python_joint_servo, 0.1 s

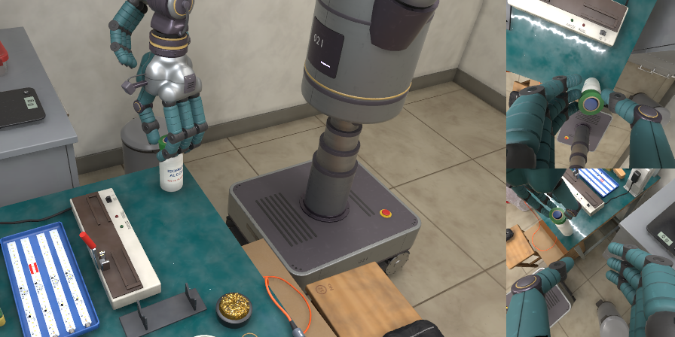R joints 23 42 17 120 132 1 -109, 687 -98 248, 36 44 -82, 77 -64 -1, 76, tips 0 -54 232, 37 51 234, 0 51 234, -37 51 234. L joints -31 67 -42 95 30 28 94, 736 146 156, 8 7 -99, 34 -94 -4, 44, tips 0 39 232, 37 -32 233, 0 -34 234, -37 -38 235. Torso joints 238. Camera 1103 1085 907, -43 -64 -63, -87 49 9
right.servo_j([0.409, 0.741, 0.301, 2.093, 2.312, 0.019, -1.901])
right.gripper.move(0.076)
right.move_thumb(0.000, -0.054, 0.232)
right.move_index(0.037, 0.051, 0.234)
right.move_middle(0.000, 0.051, 0.234)
right.move_ring(-0.037, 0.051, 0.234)
left.servo_j([-0.550, 1.173, -0.740, 1.652, 0.529, 0.493, 1.637])
left.gripper.move(0.044)
left.move_thumb(0.000, 0.039, 0.232)
left.move_index(0.037, -0.032, 0.233)
left.move_middle(0.000, -0.034, 0.234)
left.move_ring(-0.037, -0.038, 0.235)
torso.move(0.238)

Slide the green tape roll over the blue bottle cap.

right.servo_j([0.405, 0.740, 0.297, 2.094, 2.313, 0.021, -1.900])
right.move_thumb(0.000, -0.054, 0.231)
right.move_index(0.037, 0.050, 0.234)
left.servo_j([-0.496, 1.126, -0.684, 1.684, 0.548, 0.438, 1.578])
left.gripper.move(0.029)
left.move_thumb(0.000, 0.033, 0.230)
left.move_index(0.037, -0.031, 0.233)
left.move_middle(0.000, -0.031, 0.233)
left.move_ring(-0.037, -0.029, 0.233)
